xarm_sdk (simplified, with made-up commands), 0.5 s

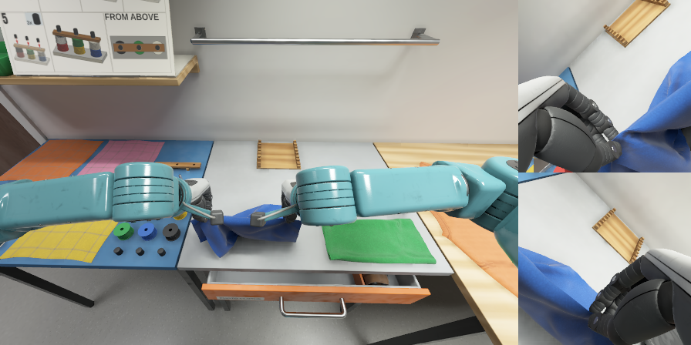R 433 -68 894, -4 0 -100, 100 -1 -4, 0, tips 16 43 122, 21 55 125, 5 53 124. L 435 127 895, -5 -1 -100, -100 1 5, 0, tips 16 -42 122, 21 -57 125, 4 -57 124. Base. Head 0 45. Camera 179 0 1293, 71 0 -71, 0 -100 0
right.set_servo_cartesian([432.6, -67.7, 893.9, -177.5, -0.1, 89.3])
right.set_gripper_position(0)
right.move_thumb(15.9, 43.2, 122.5)
right.move_index(21.4, 55.0, 124.7)
right.move_middle(4.8, 53.3, 123.5)
left.set_servo_cartesian([435.1, 126.9, 895.0, 177.2, -0.4, -90.7])
left.set_gripper_position(0)
left.move_thumb(16.4, -42.2, 122.5)
left.move_index(21.3, -56.8, 124.6)
left.move_middle(4.1, -57.0, 123.7)
base.move(0.0, 0.0, 0.0)
head.move(0.1, 45.0)

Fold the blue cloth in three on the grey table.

right.set_servo_cartesian([450.0, -68.7, 923.3, -180.1, 0.1, 89.3])
right.set_gripper_position(1)
right.move_thumb(16.8, 53.3, 118.6)
right.move_index(20.0, 47.4, 121.7)
right.move_middle(4.8, 51.8, 122.7)
left.set_servo_cartesian([452.6, 126.5, 923.3, 180.1, 0.0, -90.7])
left.move_thumb(16.5, -51.7, 118.8)
left.move_index(20.5, -49.2, 121.8)
left.move_middle(4.2, -55.0, 122.8)
base.move(0.1, 0.0, 0.0)
head.move(0.1, 44.9)
